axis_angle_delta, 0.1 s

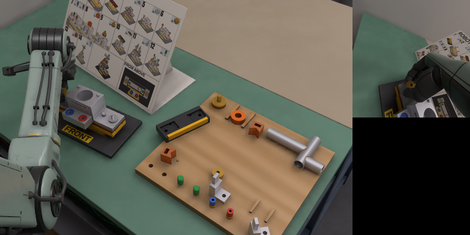R 648 306 87, 0 0 -100, 82 57 0, 21, tips 20 33 150, 31 70 151, 9 75 151, -13 48 80. Base. Camera 15 -265 819, 64 25 -73, 36 -93 -1

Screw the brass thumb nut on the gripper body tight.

position: 0.0 0.0 0.0; gripper: 0.4; thumb: 0.0 1.2 -0.3; index: -0.1 -0.4 -0.2; middle: -0.1 -0.7 -0.3; ring: 0.0 0.0 -0.1
base: 0.0 0.0 0.0
